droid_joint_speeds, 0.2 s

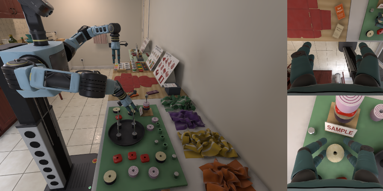R joints 88 19 -116 100 -131 57 -4, 506 -4 899, 48 12 -87, 25 -97 0, 38, tips 19 -27 131, 19 27 131, -19 30 131, -19 -29 132. L joints 143 68 -124 114 113 -98 131, 402 305 1169, 0 0 -100, 0 -100 0, 112, tips 19 66 131, 19 -66 131, -19 -66 131, -19 66 131. Torso joints 762. Base. Camera 455 -787 1444, 13 87 -48, 99 -14 2

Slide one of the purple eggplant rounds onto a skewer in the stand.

[0.22, 0.12, 0.13, 0.21, 0.24, 0.14, -0.11, 0.65, 0.000, 0.000, 0.000, 0.000, 0.000, 0.000, 0.000, 0.000, 0.000, 0.000, 0.007, -0.004, 0.00, 0.01, 0.00, 0.01, 0.00, 0.00, 0.00, 0.00, 0.000, 0.000, 0.000, 0.000, 0.000, 0.000, 0.000, 0.000, 0.000, 0.000, 0.000, 0.000, 0.000, 0.000, 0.000, 0.00]
